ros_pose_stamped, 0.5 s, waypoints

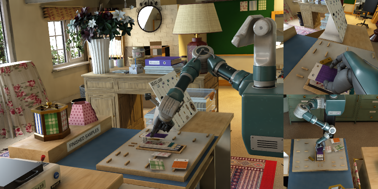R 532 -149 93, 53 0 -85, -1 -100 0, 22, tips 15 24 124, 15 77 125, 6 45 63, -10 43 56, -22 42 51. Camera -43 1227 597, 40 -89 -21, -91 -40 -6
pose: {position: {x: 0.5318, y: -0.1489, z: 0.0932}, orientation: {x: -0.961, y: 0.006, z: -0.277, w: 0.000}}
gripper: {position: 0.0216}
thumb: {thumb_x: 0.0151, thumb_y: 0.0243, thumb_z: 0.1244}
index: {index_x: 0.0149, index_y: 0.0771, index_z: 0.1255}
middle: {middle_x: 0.0062, middle_y: 0.0447, middle_z: 0.0630}
ring: {ring_x: -0.0099, ring_y: 0.0425, ring_z: 0.0560}
little: {little_x: -0.0219, little_y: 0.0419, little_z: 0.0508}

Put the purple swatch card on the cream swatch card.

pose: {position: {x: 0.5326, y: -0.1492, z: 0.0844}, orientation: {x: -0.961, y: 0.006, z: -0.277, w: 0.000}}
gripper: {position: 0.0067}
thumb: {thumb_x: 0.0154, thumb_y: 0.0324, thumb_z: 0.1226}
index: {index_x: 0.0154, index_y: 0.0684, index_z: 0.1245}
middle: {middle_x: 0.0063, middle_y: 0.0448, middle_z: 0.0629}
ring: {ring_x: -0.0101, ring_y: 0.0425, ring_z: 0.0558}
little: {little_x: -0.0214, little_y: 0.0417, little_z: 0.0510}
